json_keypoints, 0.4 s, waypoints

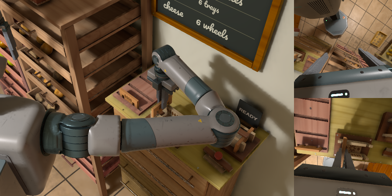R 453 -454 101, -1 0 -100, -61 -80 1, 11. L 342 118 407, 0 0 -100, 0 100 0, 128. Base. Camera -456 -509 1128, 67 9 -74, 13 -99 0
{"right": {"points": [453.4, -453.4, 221.1, 462.1, -441.4, 101.0, 443.1, -466.3, 101.2]}, "left": {"points": [342.3, 117.5, 527.4, 342.2, 191.7, 407.5, 342.2, 43.7, 407.3]}, "base": [0.0, 0.0, 0.000]}

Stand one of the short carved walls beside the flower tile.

{"right": {"points": [455.1, -450.1, 199.0, 460.6, -442.5, 79.0, 448.3, -458.7, 79.1]}, "left": {"points": [342.2, 117.7, 527.4, 342.1, 191.7, 407.4, 342.1, 43.7, 407.4]}, "base": [0.0, -0.1, 0.000]}
